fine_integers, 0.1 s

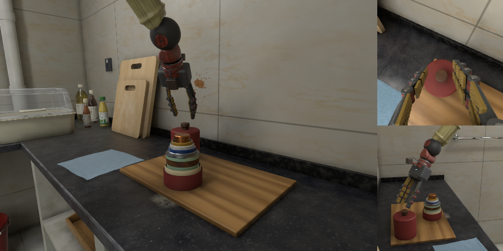R 789 -15 183, 52 26 -81, 46 -89 1, 54. Camera 222 -541 281, 73 65 -19, 66 -75 -1
78873,-1532,18284,-27879,-6770,-9002,5426

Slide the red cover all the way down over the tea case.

78840,-1626,18293,-27881,-6781,-9059,5423
